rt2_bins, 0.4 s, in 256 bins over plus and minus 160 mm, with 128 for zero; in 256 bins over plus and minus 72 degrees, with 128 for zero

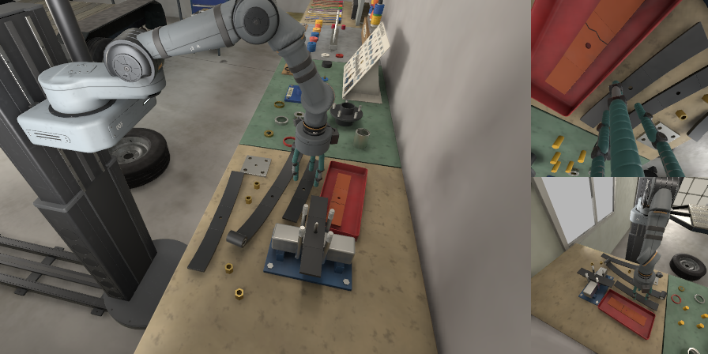R 635 164 43, 2 12 -99, -18 -98 -12, 63. Base. Camera 633 -539 669, -14 72 -68, 98 21 2

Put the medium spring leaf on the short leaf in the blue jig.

0 128 130 107 128 128 128 158 128 128 128
